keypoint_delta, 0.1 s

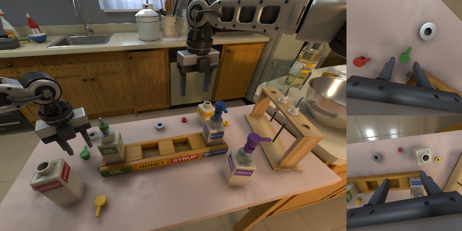R 70 241 419, 0 100 0, 94 0 33, 72. L -294 368 284, 0 100 0, 83 0 55, 44. Base. Camera 424, 0 64 77, 100 0 0

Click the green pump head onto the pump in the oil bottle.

R539524525501500498499500502 L500499500 B500500500
